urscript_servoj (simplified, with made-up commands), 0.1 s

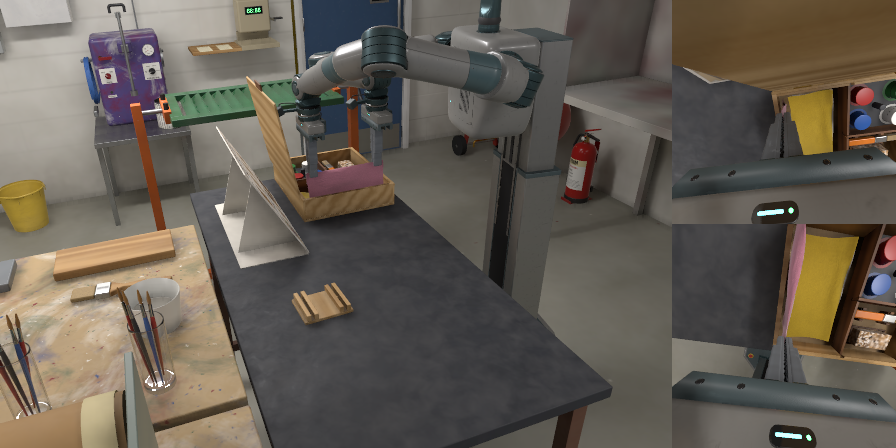R joints 85 11 -85 123 -92 96 -77, 407 37 152, 0 0 -100, 15 -99 0, 2. L joints 111 18 -121 96 -71 66 -103, 612 70 151, 0 0 -100, 15 -99 0, 2. Torso joints 746. Base. Camera 818 1589 791, -15 -87 -47, -98 19 -4
right: servoj([1.4854, 0.1841, -1.4822, 2.1417, -1.6058, 1.6804, -1.3450])
right: rq_move(250)
left: servoj([1.9326, 0.3165, -2.1038, 1.6796, -1.2477, 1.1452, -1.7893])
left: rq_move(250)
set_torso([0.746])
set_base([0.000, 0.000, 0.0000])

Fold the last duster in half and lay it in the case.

right: servoj([1.4613, 0.2165, -1.5035, 2.1623, -1.6390, 1.6691, -1.3585])
right: rq_move(255)
left: servoj([1.9101, 0.2849, -2.1140, 1.6606, -1.2592, 1.1227, -1.7747])
left: rq_move(255)
set_base([0.000, 0.000, -0.0004])
